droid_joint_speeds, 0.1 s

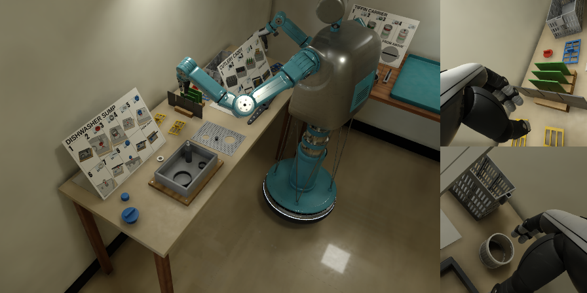R joints 45 13 -21 93 28 -88 -2, 578 -145 122, -1 -1 -100, 89 45 -2, 92, tips 15 -6 124, 24 100 125, 6 101 125. L joints 29 64 13 80 79 -89 -36, 463 551 220, 0 0 -100, -91 42 0, 23, tips 15 -28 125, 24 -66 125, 7 -66 125. Torso joints 307. Base. Camera -576 1442 1241, 47 -52 -71, -72 -69 4

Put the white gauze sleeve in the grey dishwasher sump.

[0.74, -0.12, -0.38, -1.61, 0.80, 0.66, -1.25, 0.04, 0.000, 0.000, 0.000, 0.000, 0.000, 0.000, 0.000, 0.000, 0.000, 0.00, 0.00, 0.00, -0.01, 0.00, 0.01, -0.01, 0.75, 0.000, 0.000, 0.000, 0.000, 0.000, 0.000, 0.000, 0.000, 0.000, 0.003, 0.000, 0.000, 0.00]
